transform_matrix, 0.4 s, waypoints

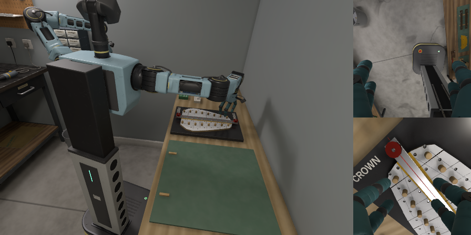R 436 -550 103, 4 7 -100, -91 40 -1, 60, tips 19 -38 131, 19 38 131, -19 38 131, -19 -38 131. L 342 227 293, 0 0 -100, 0 -100 0, 112, tips 19 66 131, 19 -66 131, -19 -66 131, -19 66 131. Base. Camera -622 -590 678, 80 27 -54, 35 -93 5
right matrix: -0.402 -0.915 0.037 0.436 -0.912 0.404 0.068 -0.550 -0.077 -0.006 -0.997 0.103; gripper: 0.060; thumb: 0.019 -0.038 0.131; index: 0.019 0.038 0.131; middle: -0.019 0.038 0.131; ring: -0.019 -0.038 0.131
left matrix: 1.000 0.001 -0.002 0.342 0.001 -1.000 0.001 0.227 -0.002 -0.001 -1.000 0.293; gripper: 0.112; thumb: 0.019 0.066 0.131; index: 0.019 -0.066 0.131; middle: -0.019 -0.066 0.131; ring: -0.019 0.066 0.131
base: 0.000 0.000 0.000

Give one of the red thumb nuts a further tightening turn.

right matrix: 0.526 -0.849 -0.043 0.400 -0.846 -0.528 0.069 -0.479 -0.081 0.000 -0.997 0.103; gripper: 0.061; thumb: 0.019 -0.039 0.131; ring: -0.019 -0.037 0.131
left matrix: 1.000 0.001 0.000 0.342 0.001 -1.000 -0.001 0.227 0.000 0.001 -1.000 0.293
base: 0.000 0.000 0.001
